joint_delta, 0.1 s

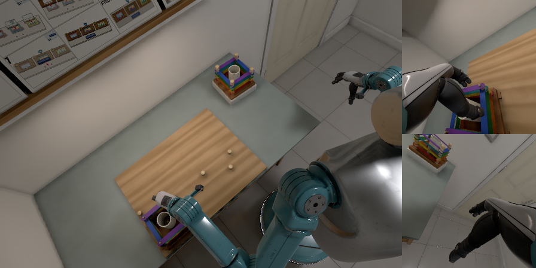R joints 13 17 -8 136 10 -103 18, 414 -228 169, 0 0 -100, 100 0 0, 96, tips 15 -12 123, 21 106 124, 4 106 125. L joints -35 29 63 123 39 -76 23, 215 617 161, 2 3 -100, -65 -76 -4, 67, tips 16 -5 124, 21 -87 125, 4 -88 126. Torso joints 340. Base. Camera -4 452 1070, 45 -4 -89, -31 -94 -12

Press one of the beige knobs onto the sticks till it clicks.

R500500500500501500500500 L548488396558381450612500t500500500i500500500m500500500 B500500500
